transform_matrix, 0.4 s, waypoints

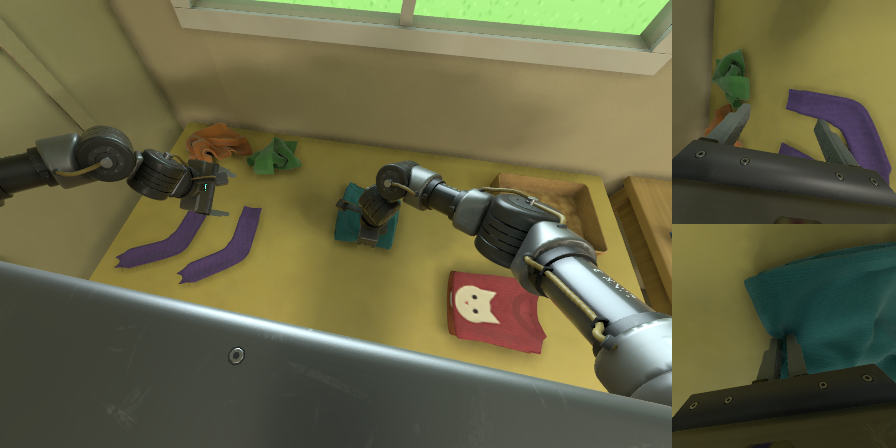R 508 11 818, 9 10 -99, 100 1 9, 10. L 481 374 968, 46 -17 -87, -88 -1 -47, 90. Base. Head 12 60. Camera 115 14 1566, 49 10 -87, 20 -98 0
right matrix: -0.023 0.996 0.086 0.508 0.995 0.014 0.102 0.011 0.101 0.088 -0.991 0.818; gripper: 0.010
left matrix: -0.073 -0.883 0.463 0.481 -0.985 -0.009 -0.174 0.374 0.157 -0.469 -0.869 0.968; gripper: 0.090
base: 0.000 0.000 0.000
head: 0.202 1.050

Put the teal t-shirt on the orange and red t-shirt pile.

right matrix: -0.023 0.996 0.086 0.512 0.995 0.014 0.102 0.012 0.100 0.088 -0.991 0.816; gripper: 0.006
left matrix: -0.073 -0.883 0.463 0.482 -0.985 -0.009 -0.174 0.374 0.158 -0.468 -0.869 0.968
head: 0.201 1.050
